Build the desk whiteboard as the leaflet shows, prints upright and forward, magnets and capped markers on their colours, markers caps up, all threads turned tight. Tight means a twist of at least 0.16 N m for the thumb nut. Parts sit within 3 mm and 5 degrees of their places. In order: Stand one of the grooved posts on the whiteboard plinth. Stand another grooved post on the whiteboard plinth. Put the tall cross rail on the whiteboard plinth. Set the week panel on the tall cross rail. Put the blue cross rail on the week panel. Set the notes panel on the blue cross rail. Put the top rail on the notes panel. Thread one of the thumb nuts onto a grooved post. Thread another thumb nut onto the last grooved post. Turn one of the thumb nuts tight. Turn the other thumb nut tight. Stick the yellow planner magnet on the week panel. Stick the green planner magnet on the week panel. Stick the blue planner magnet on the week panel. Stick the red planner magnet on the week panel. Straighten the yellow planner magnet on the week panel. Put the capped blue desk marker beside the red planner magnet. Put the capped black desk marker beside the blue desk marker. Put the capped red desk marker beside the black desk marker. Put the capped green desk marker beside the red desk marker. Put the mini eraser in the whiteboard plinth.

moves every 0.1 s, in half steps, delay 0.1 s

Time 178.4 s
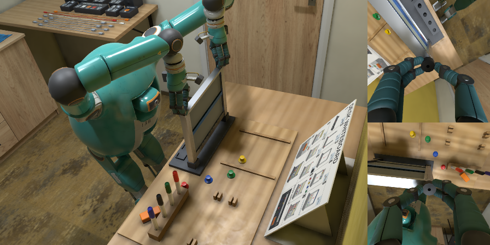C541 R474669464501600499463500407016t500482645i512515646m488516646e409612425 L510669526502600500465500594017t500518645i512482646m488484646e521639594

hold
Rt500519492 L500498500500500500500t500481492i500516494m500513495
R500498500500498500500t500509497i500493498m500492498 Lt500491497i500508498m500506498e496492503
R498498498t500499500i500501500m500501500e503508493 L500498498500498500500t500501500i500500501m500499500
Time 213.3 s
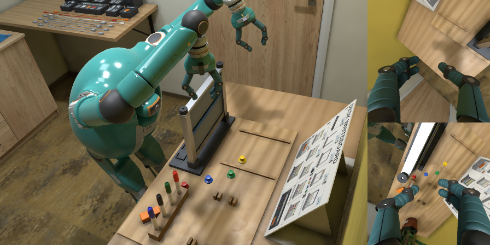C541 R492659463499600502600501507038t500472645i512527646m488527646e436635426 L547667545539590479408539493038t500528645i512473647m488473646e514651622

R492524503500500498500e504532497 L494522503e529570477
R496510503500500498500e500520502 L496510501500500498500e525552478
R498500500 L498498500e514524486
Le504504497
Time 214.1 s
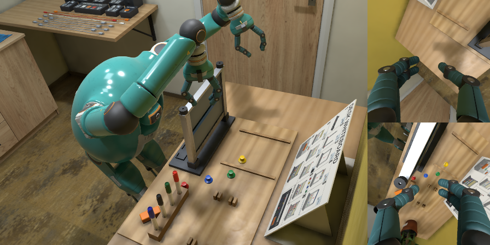C541 R490664464501600502600499507038t500472645i512527646m488527646e436642425 L546672545541589478409540492038t500528645i512473647m488473646e520667617

R506510501498486500500t500512497i500491498m500491498e496494503
R514522502498472500500t500505499i500496499m500497499e494490503
R521534503500458500500t500514495i500488497m500488497e496494503
R525544504500446500500t500495502i500504502m500503502e503498504
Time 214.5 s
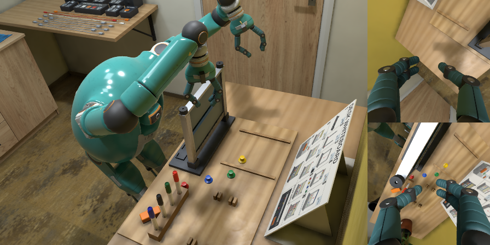C541 R492666464501600501598499518026t500479644i512521645m488522645e436641425 L545672545541589478409540492038t500528645i512473647m488473646e520667617

R529548503500442500500i500505502e514512502
R531548505500440500500t500491503i500507502m500506502e524524500
R532550507498440500500
R534550509498438498500
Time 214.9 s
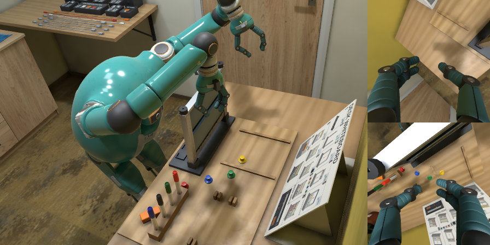C541 R499678465500600501578500562032t500475645i512524647m488524647e441645426 L545672545541589478409540492038t500528645i512473647m488473646e520667617

R536552508500440500500
R537556506500440500500
R541562505500438500500
R543564503500440500500e530534511
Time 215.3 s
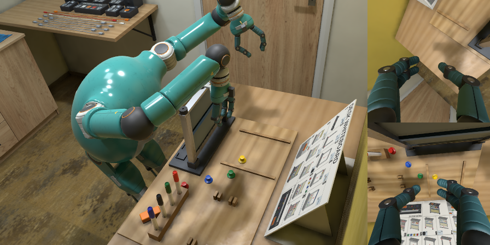C541 R507690466499600501542500591033t500474645i512525647m488525647e448654427 L546673545541589478409540492038t500528645i512473647m488473646e520667617

R545566501498440500500
R538560500498440498500
R528552499500440498500
R520542501500440500500
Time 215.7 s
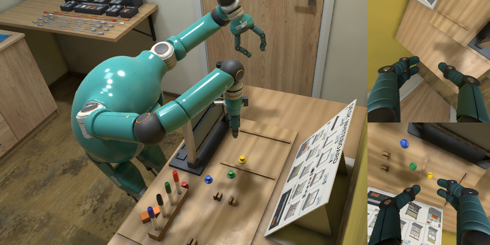C541 R516704467499600500497500600033t500474645i512525647m488525647e454662429 L546673545541589478409540492038t500528645i512473647m488473646e520667617

R512534502500440500500
R508538501500442500500e506518499
R504550501498448500500
R502562502498462500500
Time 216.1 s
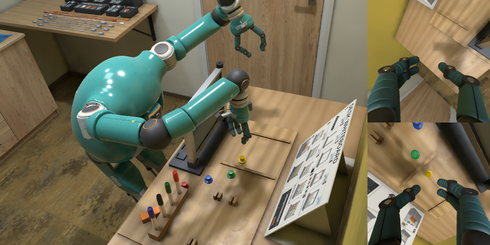C541 R519713467499600500454500589033t500474645i512525647m488525647e456667429 L546673545541589478409540492038t500528645i512473647m488473646e520667617

R502568502500480500500
R500558500500492500500
R500538500
R500520500
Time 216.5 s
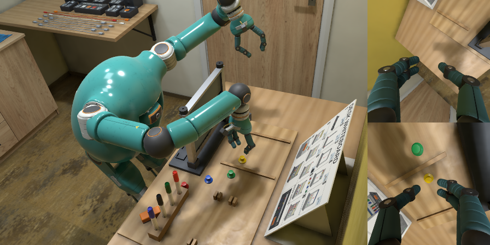C541 R519726467499600499442500581033t500474645i512525647m488525647e456674428 L546673545541589478409540492038t500528645i512473647m488473646e520667617

hold
hold
Ri500499500m500499500
R500504500t500503499i500497499m500498499
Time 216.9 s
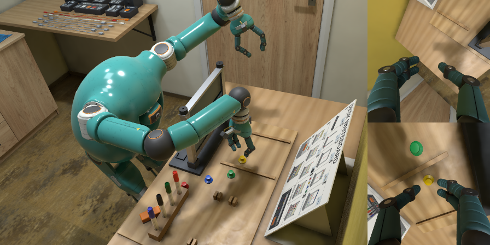C541 R519728467499600499442500581033t500474645i512525647m488525647e456674428 L546673545541589478409540492038t500528645i512473647m488473646e520667617

R500512500502500500500t500512496i500490497m500491497
R500524498t500504499i500497499m500497499
R502534498t500512496i500490497m500490497
R502538500t500495503i500503502m500503502
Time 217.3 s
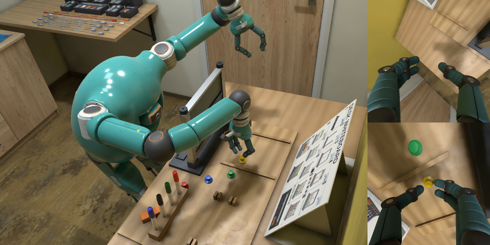C541 R519732467499600500442500581019t500482643i512518645m488519645e456677427 L545673545541589478409540492038t500528645i512473647m488473646e520667617

R502536500502500500500e502510500
R502526498e500506498
R502514498t500497501
R500508500
